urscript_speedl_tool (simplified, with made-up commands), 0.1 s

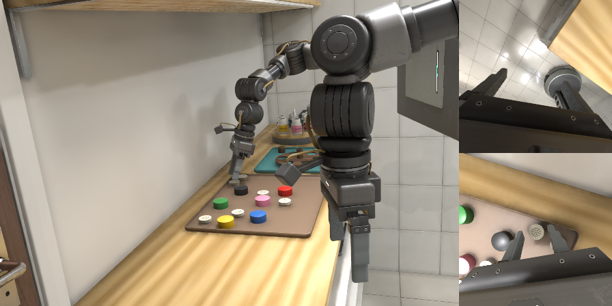R -32 458 1400, -34 94 -7, -19 0 98, 48. L 139 322 576, 0 100 0, -2 0 100, 110. Base. Camera 504, -3 27 96, 100 10 0

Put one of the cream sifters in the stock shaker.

right: speedl(in_tool([-0.006, -0.001, 0.020, 0.00, 0.00, 0.00]), a=5)
right: rq_move(143)
left: speedl(in_tool([0.000, 0.000, 0.000, 0.00, 0.00, 0.00]), a=5)
left: rq_move(0)
set_base([0.000, 0.000, 0.00])
